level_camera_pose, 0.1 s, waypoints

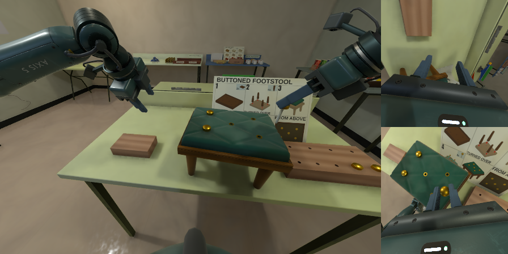R 241 130 299, -34 79 51, 82 -1 57, 22. L -147 169 399, 12 84 53, 20 -54 82, 59. Base. Camera 1202, 0 57 82, 100 0 0
R560532325466579551582499557022 L463542350512584553520446582059 B500500500

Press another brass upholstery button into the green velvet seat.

R551533325461579547576499565000 B500499500
